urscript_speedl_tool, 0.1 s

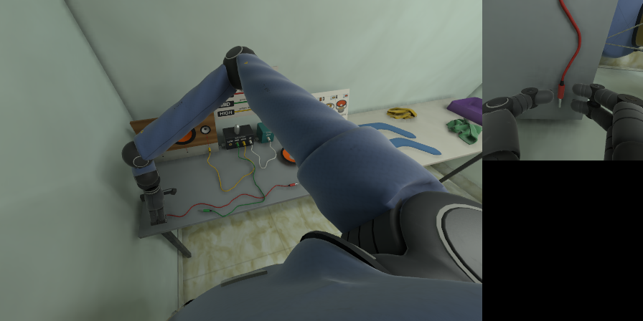R -370 729 324, -12 99 -11, 30 -7 -95, 28, tips 0 -26 159, 15 25 160, -15 25 160. Base. Head -25 48. Camera 763, 0 74 67, 100 0 0

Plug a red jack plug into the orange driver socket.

speedl(in_tool([0.000, 0.000, 0.000, 0.00, 0.00, 0.00]), a=5)
rq_move(208)
set_thumb([0.000, 0.000, 0.000])
set_index([0.000, 0.000, 0.000])
set_middle([0.000, 0.000, 0.000])
set_base([0.000, 0.000, 0.00])
set_head([0.00, 0.00])
